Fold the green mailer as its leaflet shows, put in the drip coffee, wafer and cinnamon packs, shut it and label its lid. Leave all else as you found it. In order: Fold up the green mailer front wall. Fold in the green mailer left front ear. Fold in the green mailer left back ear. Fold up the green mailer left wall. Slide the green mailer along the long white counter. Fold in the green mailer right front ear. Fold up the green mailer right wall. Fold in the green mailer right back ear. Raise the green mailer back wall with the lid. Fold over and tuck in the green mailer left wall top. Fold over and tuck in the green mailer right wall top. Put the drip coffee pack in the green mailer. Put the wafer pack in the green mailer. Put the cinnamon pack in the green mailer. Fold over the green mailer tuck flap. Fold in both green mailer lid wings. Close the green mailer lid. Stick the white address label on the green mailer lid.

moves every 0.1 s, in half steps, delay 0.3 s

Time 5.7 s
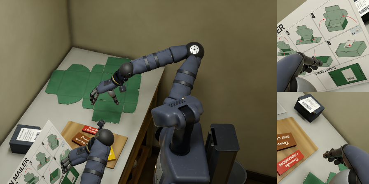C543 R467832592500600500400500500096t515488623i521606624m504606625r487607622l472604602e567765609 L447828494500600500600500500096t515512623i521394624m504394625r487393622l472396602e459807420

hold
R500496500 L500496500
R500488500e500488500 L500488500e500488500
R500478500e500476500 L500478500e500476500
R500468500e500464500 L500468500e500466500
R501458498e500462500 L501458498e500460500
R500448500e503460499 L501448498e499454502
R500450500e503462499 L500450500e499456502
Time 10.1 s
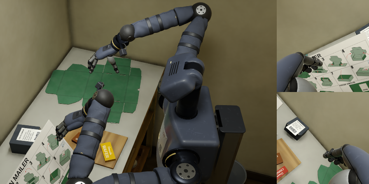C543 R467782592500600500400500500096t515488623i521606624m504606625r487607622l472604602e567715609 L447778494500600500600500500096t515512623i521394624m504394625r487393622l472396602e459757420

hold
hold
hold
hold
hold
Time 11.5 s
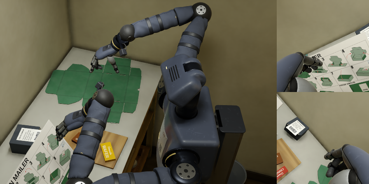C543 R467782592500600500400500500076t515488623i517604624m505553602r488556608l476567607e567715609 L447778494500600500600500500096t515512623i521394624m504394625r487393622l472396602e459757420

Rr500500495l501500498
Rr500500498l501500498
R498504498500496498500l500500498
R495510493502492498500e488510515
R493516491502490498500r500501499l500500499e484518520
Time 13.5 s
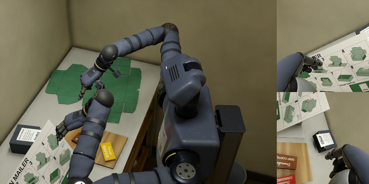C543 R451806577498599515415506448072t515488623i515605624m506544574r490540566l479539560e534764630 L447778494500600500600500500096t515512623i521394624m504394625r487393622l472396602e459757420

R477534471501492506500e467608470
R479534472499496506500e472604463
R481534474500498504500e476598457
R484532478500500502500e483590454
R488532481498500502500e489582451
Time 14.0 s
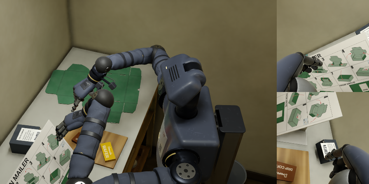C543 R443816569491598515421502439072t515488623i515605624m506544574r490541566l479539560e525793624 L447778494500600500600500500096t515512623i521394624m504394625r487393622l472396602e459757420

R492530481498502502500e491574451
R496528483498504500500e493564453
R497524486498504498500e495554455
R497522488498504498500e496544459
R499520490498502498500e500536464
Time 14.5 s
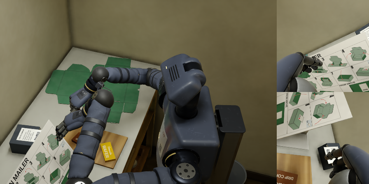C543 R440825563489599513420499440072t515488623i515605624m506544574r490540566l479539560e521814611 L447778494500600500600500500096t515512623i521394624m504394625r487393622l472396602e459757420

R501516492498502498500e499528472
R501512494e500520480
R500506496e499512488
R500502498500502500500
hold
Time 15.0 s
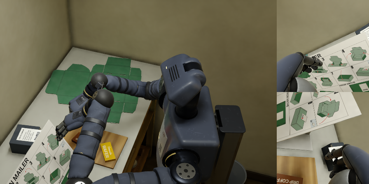C543 R439830560492599511419500442072t515488623i515605624m506544574r490540566l479539560e521823602 L447778494500600500600500500096t515512623i521394624m504394625r487393622l472396602e459757420

hold
hold
Li499500500m500504500
Li498500500m500524497r500516501l500505502
Li496500500m501550480r500544493l502529507
Li495500500m502554456r502561465l506557491
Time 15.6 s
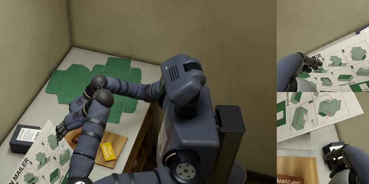C543 R439831560492599511418500443072t515488623i515605624m506544574r490540566l479539560e521824601 L447778494500600500600500500096t515512623i521394624m504395625r487393622l472396602e459757420

Lm502533457r503546448l507557463
Lm501511475r502518458l504531455
Lm500502493r501503482l501507469
Lm500501495r500500497l500500490
Lr500500498l501500498
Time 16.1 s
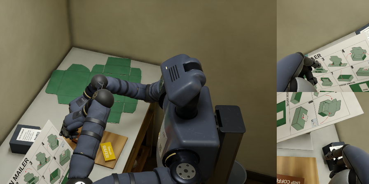C543 R439831560492599511418500443072t515488623i515605624m506544574r490540566l479539560e521824601 L447778494500600500600500500071t515512623i515396624m506456579r490460573l479462573e459757420

L500502500r500499497l501500498
L498508500502502500500r500500498
L496518500502506498500r500500498e499528490
L492528497504510496500l500500499e501544492
L490538497506512497500r500500499e504558484
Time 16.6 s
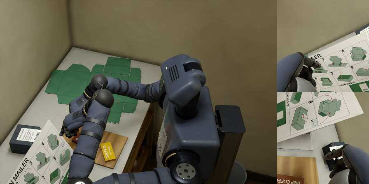C543 R439831560492599511418500443072t515488623i515605624m506544574r490541566l479539560e521824601 L447778494500600500600500500071t515512623i515396624m506457574r490459568l479462561e459757420

L490548495506514497500l500499499e508568483
R500498500 L491554493506516499500e512578477
L491560493508518499500e519588472
L491568489508518501500e529598473
L492570483506518503500e537598470
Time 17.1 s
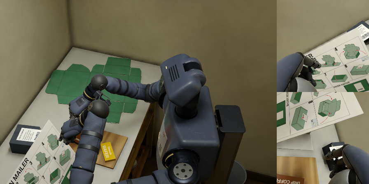C543 R439831560492599511418500443072t515488623i515605624m506544574r490541566l479539560e521824601 L445788494503600504599497489071t515512623i515396624m506457574r490460567l479461560e460770416

L496574479506516503500e547598471
L500576476504514504500e554592467
L503574472501514508500e562588468
L505570470499512508500e566582469
L509566469499510508500e567572473
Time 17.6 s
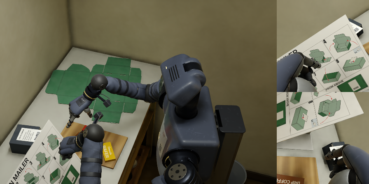C543 R439831560492599511418500443072t515488623i515605624m506544574r490540566l479539560e521824601 L443807490504599510596499473071t515512623i515396624m506457574r490459566l479461559e468795409

L511562469497510510500e567560473
L513554469495508510500e565550476
L513546471493506507500e556538482
L513538475493506505500e548530485
L512528483495506506500e537522488
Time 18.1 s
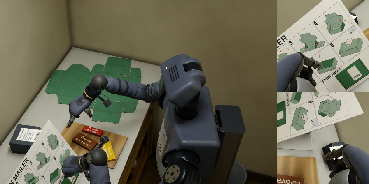C543 R439831560492599511418500443072t515488623i515605624m506544574r490540566l479539560e521824601 L445826481496600508592507462071t515512623i515396624m506457574r490459566l479461559e489818399

L507518487496502504500e525514493
L503510492e512506497
Le504502498
hold
hold
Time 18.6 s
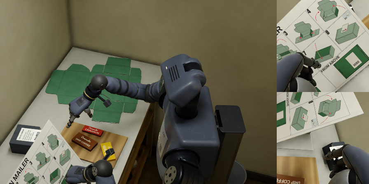C543 R439831560492599511418500443072t515488623i515605624m506544574r490540566l479539560e521824601 L447833476492600504591509459071t515512623i515396624m506457574r490459566l479461559e498824397

hold
B500500496
B500500490
B500500484
B500500478
R502500502 L500500502500502500500 B500500472
B500500467
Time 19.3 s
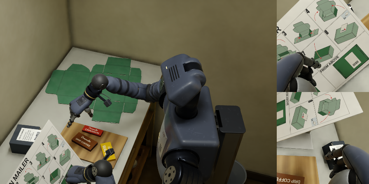C543 R441831562492599512417500444072t515488623i515605624m506544574r490541566l479539560e524824602 L447833478492600504590509457071t515512623i515396624m506457574r490459566l479461559e496824398

B500500462
B500500456
B500500451
L502500502 B500500447
B500500442
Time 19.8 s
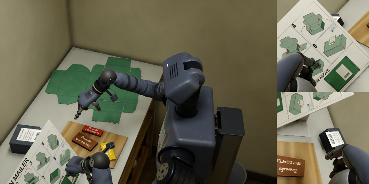C543 R449831574493599512412500453072t515488623i515605624m506544574r490541566l479539560e535824605 L446833490493600505585509447071t515512623i515396624m506457574r490459566l479461559e487823404

B500500437
R502500502 B500500434
B500500430
B500500427
B500500424
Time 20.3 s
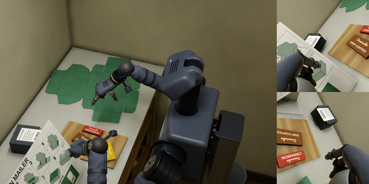C543 R471831597496599513403500475072t515488623i515605624m506544574r490541566l479539560e565824607 L449833516494600506570509429071t515512623i515396624m506457574r490459566l479461559e467823425

B500500421
B500500419
B500500417
B500500416
B500500414
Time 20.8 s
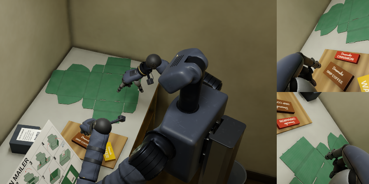C543 R504831617500599514400500503072t515488623i515605624m506544574r490541566l479539560e598824600 L460833545496600508547508412071t515512623i515396624m506457574r490459566l479461559e452823454

B500500414
B500500414
B500500414
B500500414
B500500416
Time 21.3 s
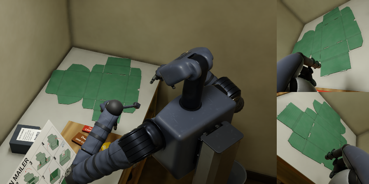C543 R546831627505599513406500534072t515488623i515605624m506544574r490541566l479539560e630824581 L482833573499600508517508402071t515512623i515396624m506457574r490459566l479461559e445823490

B500500417
B500500419
B500500422
B500500425
B500500427
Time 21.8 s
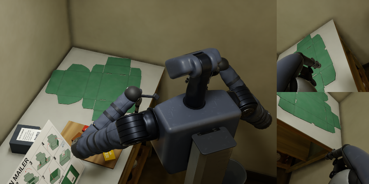C543 R590831624508599511422500562072t515488623i515605624m506544574r490540566l479539560e655824554 L511833593501600508485508401071t515512623i515396624m506457574r490459566l479461559e450823525

B500500431
B500500435
B500500439
B500500443
R498498500 B500500448
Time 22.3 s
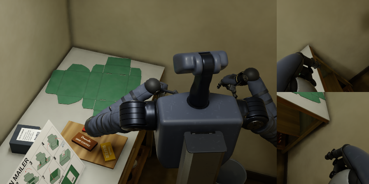C543 R624831610511599508441500581072t515488623i515605624m506544574r490541566l479539560e668824526 L541833601504600508459508409071t515512623i515396624m506457574r490459566l479461559e463823552

B500500453
B500500458
B500500463
B500500469
L498500500 B500500475
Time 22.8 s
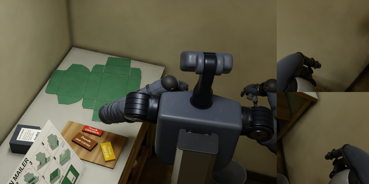C543 R647831594513599506459500591072t515488623i515605624m506544574r490540566l479539560e672824505 L563833603505600507442508419071t515512623i515396624m506457574r490459566l479461559e476823569

R498500502 B500500480
B500500486
L498500500 B500500492
B502500498
B511500500
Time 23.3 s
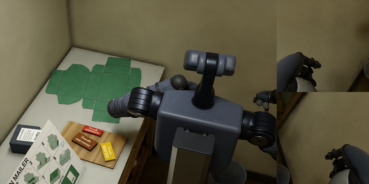C543 R656831585513599505468500595072t515488623i515605624m506544574r490540566l479539560e673824494 L574833601506600506434508425071t515512623i515396624m506457574r490459566l479461559e483823576

B525500501
B539500501
B549500501
B557500500
L500500502 B560500500
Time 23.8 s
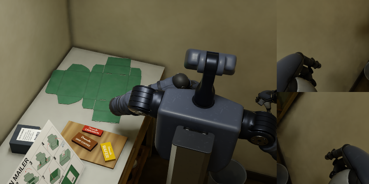C543 R659830590513599505469499595072t515488623i515605624m506544574r490540566l479539560e676824503 L576833607506600507433509426071t515512623i515396624m506457574r490459566l479461559e486823585

B559500500
B554500500
B545500500
B533500500
B519500500
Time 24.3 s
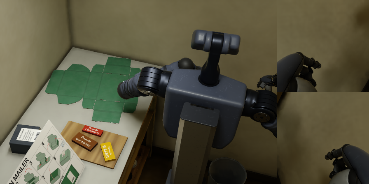C543 R667831618513599504469500595072t515488623i515605624m506544574r490540566l479539560e683824527 L585833635506600506433508426071t515512623i515396624m506457574r490459566l479461559e493823609

B506500502
B500500507
B499500515
B499500525
R499502506 L499502506500498500500 B500500534
